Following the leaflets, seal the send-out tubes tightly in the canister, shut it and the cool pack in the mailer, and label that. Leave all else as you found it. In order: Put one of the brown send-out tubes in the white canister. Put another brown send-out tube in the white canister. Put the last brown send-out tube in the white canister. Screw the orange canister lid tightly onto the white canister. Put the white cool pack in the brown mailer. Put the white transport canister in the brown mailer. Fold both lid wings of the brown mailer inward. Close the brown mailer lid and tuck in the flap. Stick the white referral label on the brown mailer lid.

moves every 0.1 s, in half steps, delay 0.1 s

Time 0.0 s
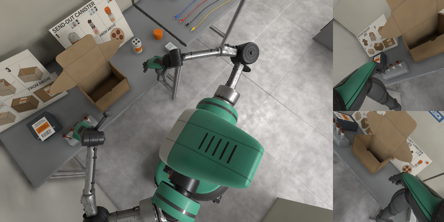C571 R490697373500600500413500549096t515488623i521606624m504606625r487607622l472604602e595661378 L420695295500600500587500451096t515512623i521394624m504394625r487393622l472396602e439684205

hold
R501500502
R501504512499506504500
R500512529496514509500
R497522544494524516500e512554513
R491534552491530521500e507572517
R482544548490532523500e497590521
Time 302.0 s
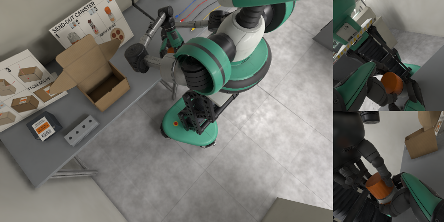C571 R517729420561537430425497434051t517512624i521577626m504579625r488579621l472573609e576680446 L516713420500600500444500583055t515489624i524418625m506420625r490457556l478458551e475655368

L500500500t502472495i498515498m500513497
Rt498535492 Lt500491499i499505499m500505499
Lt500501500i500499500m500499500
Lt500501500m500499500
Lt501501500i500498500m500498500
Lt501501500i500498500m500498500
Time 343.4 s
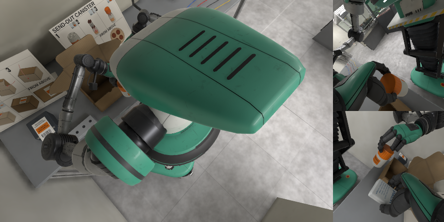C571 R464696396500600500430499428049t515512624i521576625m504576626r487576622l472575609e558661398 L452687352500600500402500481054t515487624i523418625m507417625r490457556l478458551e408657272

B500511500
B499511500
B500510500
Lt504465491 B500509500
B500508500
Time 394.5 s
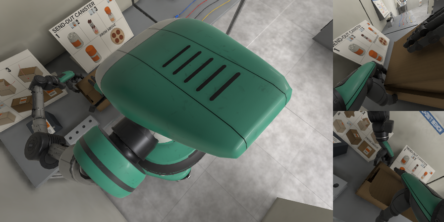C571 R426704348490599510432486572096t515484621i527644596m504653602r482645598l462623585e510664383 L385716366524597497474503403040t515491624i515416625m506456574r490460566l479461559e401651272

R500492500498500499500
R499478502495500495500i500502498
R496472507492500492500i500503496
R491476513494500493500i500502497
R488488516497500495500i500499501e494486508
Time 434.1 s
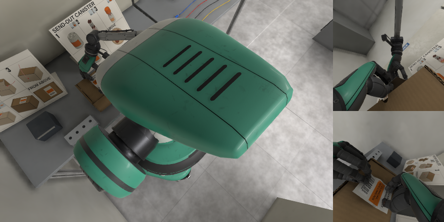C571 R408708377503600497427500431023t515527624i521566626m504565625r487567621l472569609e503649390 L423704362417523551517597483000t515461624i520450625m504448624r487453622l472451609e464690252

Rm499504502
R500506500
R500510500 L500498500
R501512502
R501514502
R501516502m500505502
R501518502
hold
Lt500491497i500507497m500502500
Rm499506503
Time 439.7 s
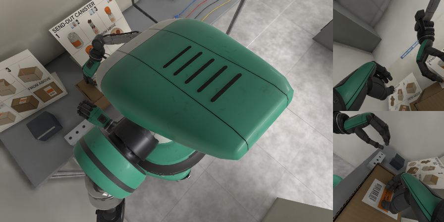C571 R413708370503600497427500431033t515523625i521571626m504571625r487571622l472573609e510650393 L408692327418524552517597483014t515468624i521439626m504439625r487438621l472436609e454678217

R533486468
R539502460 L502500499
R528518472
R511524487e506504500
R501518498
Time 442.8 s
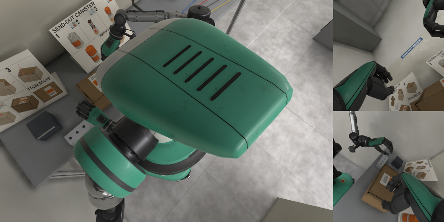C571 R443687386502600497427500431033t515523624i521571626m504571625r487571622l472573609e540640405 L408693327417524551517597483014t515468624i521439626m504439625r487438621l472436609e454679217

R505498505
hold
hold
hold
hold
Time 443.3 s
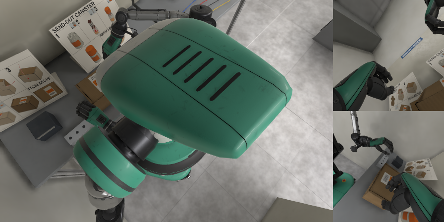C571 R444687386503600497427500431033t515523624i521571626m504571625r487571622l472573609e540639405 L408693327417524551517597483014t515468624i521439626m504439625r487438621l472436609e454679217

hold
hold
hold
hold
hold
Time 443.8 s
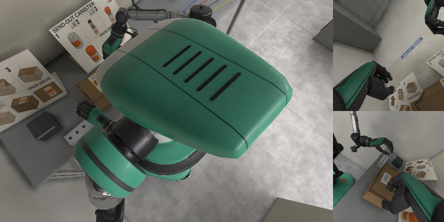C571 R444687386503600497427500431033t515523624i521571626m504571625r487571622l472573609e540639405 L408693327417524551517597483014t515468624i521439626m504439625r487438621l472436609e454679217

done
